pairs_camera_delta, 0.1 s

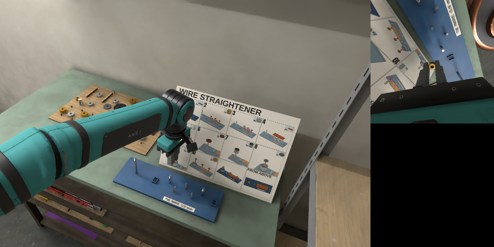R -42 120 864, -8 74 67, -61 49 -61, 15. Camera 763, 7 -74 -67

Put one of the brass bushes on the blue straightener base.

position x=+59 y=+31 z=-36 rotation rx=-0.3 ry=-0.2 rz=-0.6 grip=-7
